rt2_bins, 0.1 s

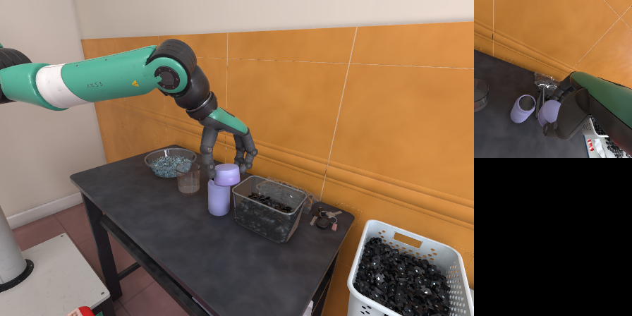R 639 444 176, -1 0 -100, 30 95 0, 56, tips 21 18 153, 30 95 155, 5 94 154. Camera 980 58 428, -57 72 -40, 77 63 3

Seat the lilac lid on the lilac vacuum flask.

0 117 134 127 126 126 147 167 128 128 128 128 128 128 128 128 128
